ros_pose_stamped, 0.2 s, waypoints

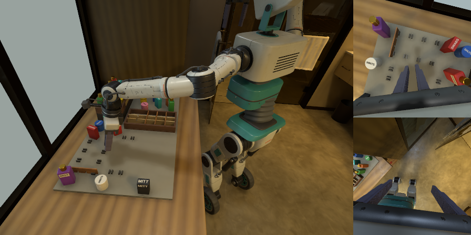R 362 -87 442, 0 0 -100, 0 -100 0, 128. L 124 789 78, 6 21 -98, 97 -23 1, 20. Base. Camera -470 880 664, 64 -47 -61, -55 -83 6
right_pose: {position: {x: 0.3621, y: -0.0868, z: 0.4422}, orientation: {x: -1.000, y: 0.000, z: 0.000, w: 0.001}}
right_gripper: {position: 0.1280}
left_pose: {position: {x: 0.1244, y: 0.7893, z: 0.0785}, orientation: {x: -0.778, y: -0.618, z: -0.089, w: 0.064}}
left_gripper: {position: 0.0201}
base: {forward: 0.0000, left: 0.0000, turn_left: 0.000}

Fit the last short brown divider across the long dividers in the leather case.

right_pose: {position: {x: 0.3623, y: -0.0870, z: 0.4419}, orientation: {x: -1.000, y: 0.000, z: 0.000, w: 0.000}}
left_pose: {position: {x: 0.0969, y: 0.8361, z: 0.0778}, orientation: {x: -0.841, y: -0.528, z: -0.100, w: 0.062}}
